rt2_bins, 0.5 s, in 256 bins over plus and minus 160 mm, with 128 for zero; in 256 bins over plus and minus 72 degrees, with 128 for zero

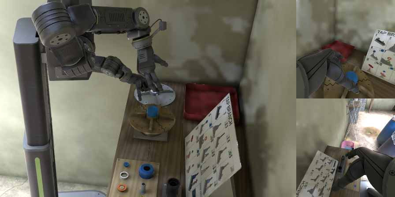R 339 -315 502, 62 12 -77, -32 -86 -39, 81, tips 13 -11 103, 20 89 104, 5 90 105, -8 34 56, -18 32 50. L 362 36 176, 40 -63 -67, -84 -54 0, 61, tips 13 11 103, 13 -89 104, 5 -37 62, -8 -34 56, -17 -32 50. Base. Camera 93 -1470 1279, 14 79 -59, 99 -13 6

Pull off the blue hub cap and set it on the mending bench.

0 128 128 128 128 128 128 0 128 128 128 128 128 128 128 128 128 128 128 128 128 128 128 134 123 102 128 129 128 111 128 119 129 127 135 128 128 128 128 128 128 128 128 128 128 128 128 128
